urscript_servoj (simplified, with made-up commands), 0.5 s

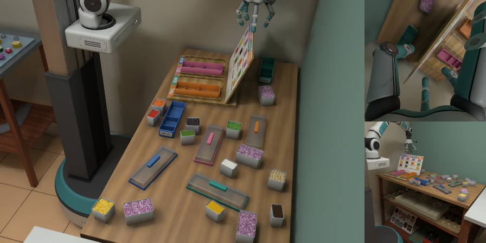R joints -18 38 71 -2 70 -150, 682 193 288, 3 -2 -100, -98 19 -4, 83, tips 0 -49 147, 112 -36 129, 29 40 147, -29 40 146, -112 -37 129. Torso joints 770. Base. Camera 823 -1297 954, -22 74 -64, 95 30 2
servoj([-0.3116, 0.6575, 1.2364, -0.0338, 1.2231, -2.6253])
rq_move(122)
set_thumb([0.000, -0.049, 0.147])
set_index([0.112, -0.036, 0.129])
set_middle([0.029, 0.040, 0.147])
set_ring([-0.029, 0.040, 0.146])
set_little([-0.112, -0.037, 0.129])
set_torso([0.770])
set_base([0.000, 0.000, 0.0000])

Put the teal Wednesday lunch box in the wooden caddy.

servoj([-0.3174, 1.0588, 0.7148, -0.0191, 1.3220, -2.8756])
rq_move(121)
set_thumb([0.000, -0.050, 0.147])
set_index([0.113, -0.036, 0.129])
set_little([-0.112, -0.036, 0.130])
set_base([0.000, 0.000, 0.0001])
